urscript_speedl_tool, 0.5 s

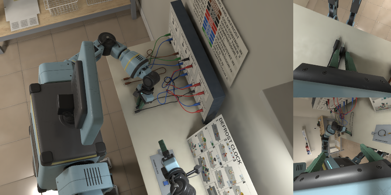R 57 1236 325, -23 55 81, 38 81 -45, 110. L -73 1605 700, -33 89 -31, -48 13 87, 19. Base. Camera 1623, -2 91 42, 100 2 0

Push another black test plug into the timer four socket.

speedl(in_tool([0.000, 0.000, 0.000, 0.00, 0.00, 0.00]), a=5) # right
rq_move(0) # right
speedl(in_tool([-0.001, 0.001, 0.002, 0.00, 0.00, 0.00]), a=5) # left
rq_move(255) # left
set_base([0.000, 0.000, 0.000])
